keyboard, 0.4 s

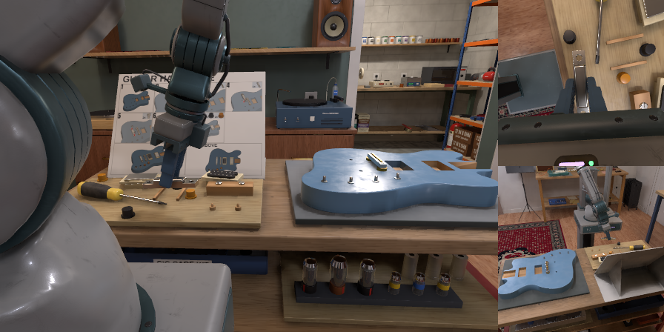R -146 183 499, -32 94 8, 18 -3 98, 18. Camera 1134, -1 31 95, 100 2 0

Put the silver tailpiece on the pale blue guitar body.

> d78 r42 w30 i9 e20 l17 x5
